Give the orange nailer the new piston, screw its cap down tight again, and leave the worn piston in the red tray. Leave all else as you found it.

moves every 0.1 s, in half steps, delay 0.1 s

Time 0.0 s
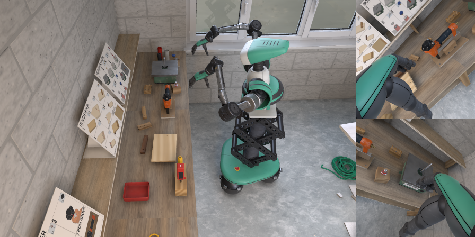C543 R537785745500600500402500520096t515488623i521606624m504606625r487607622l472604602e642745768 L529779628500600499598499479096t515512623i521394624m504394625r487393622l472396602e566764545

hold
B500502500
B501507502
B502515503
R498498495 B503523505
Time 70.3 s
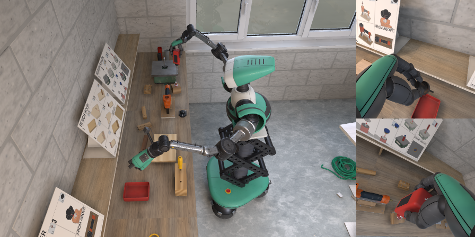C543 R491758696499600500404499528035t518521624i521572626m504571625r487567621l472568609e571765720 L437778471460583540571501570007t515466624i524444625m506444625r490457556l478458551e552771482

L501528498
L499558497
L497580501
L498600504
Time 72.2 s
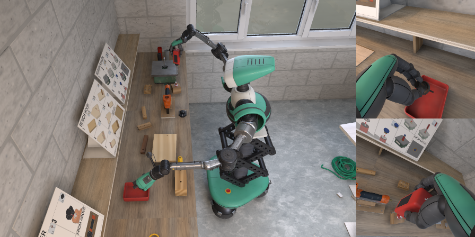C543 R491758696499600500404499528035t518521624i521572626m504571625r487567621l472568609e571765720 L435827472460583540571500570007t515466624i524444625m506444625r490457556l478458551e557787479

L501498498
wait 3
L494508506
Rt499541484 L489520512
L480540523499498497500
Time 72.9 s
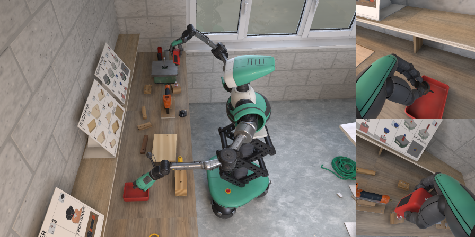C543 R491758696499600500404499528035t518521624i521572626m504571625r487567621l472568609e571765720 L435827472460583540571500570007t515466624i524444625m506444625r490457556l478458551e557788479

L473552529
L470558534500496500500
L472554530
L482548520
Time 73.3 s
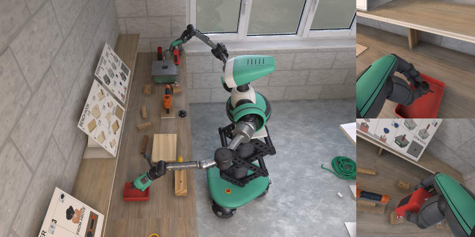C543 R491758696499600500404499528035t518521624i521572626m504571625r487568621l472568609e571765720 L430837478461583540570500571007t515466624i524444625m506444625r490457556l478458551e552791483

L490540510
L499536502
L504532497
L508526493
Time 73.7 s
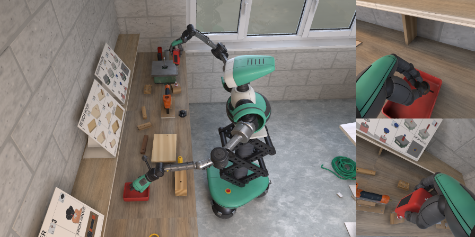C543 R491758696499600500404499528035t518521624i521572626m504571625r487568621l472568609e571765720 L427846481460583539570500571007t515466624i524444625m506444625r490457556l478458551e548795487

L510520490
L513518489498500499500
L511516488
L513518489
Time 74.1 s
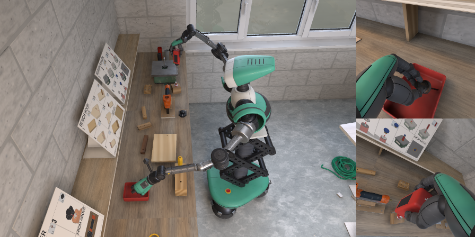C543 R491758696499600500404499528035t518521624i521572626m504571625r487568621l472568609e571765720 L429850479460583539570500572007t515466624i524444625m506444626r490457556l478458551e549796486

L513518489
L511516488
L510514490
Li499505498m499509495
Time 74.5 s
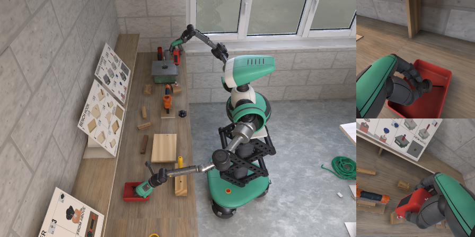C543 R491758696499600500404499528035t518521624i521572626m504571625r487568621l472568609e571765720 L431854477460583539570500571007t515466624i524444625m506443626r490457556l478458551e551798485

hold
hold
Lt500491498i499503499m500507497
Lt500497499i500501500m500502499
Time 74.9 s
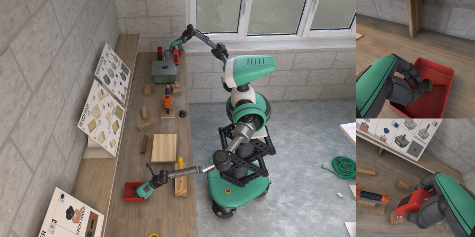C543 R491758696499600500404499528035t518521624i521572626m504571625r487568621l472568609e571765720 L432855476460583539570500572007t515466624i524444625m506443626r490457556l478458551e551798485

Lt500501500i500499500m500499500
Rt501541484 Lt500501500i500499500m500499500
Lt500502500i500498500m500498500
Lt500502500i500497500m500498500
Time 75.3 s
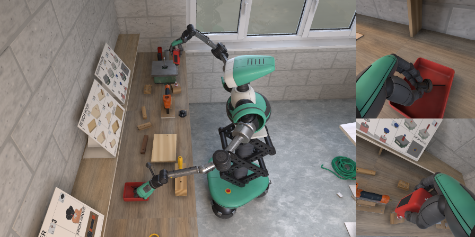C543 R491758696499600500404499528035t518521624i521572626m504571625r487568621l472568609e571765720 L432855476460583539570500572011t515468624i524443625m506442627r490457556l478458551e551798485

Lt500506500i500493500m500493499r500501501l500501501
Lt500508500i500490500m500490499r500501502l500500503
Lt500505500r500502506l500501503
Lt500501500r500501504l501502506
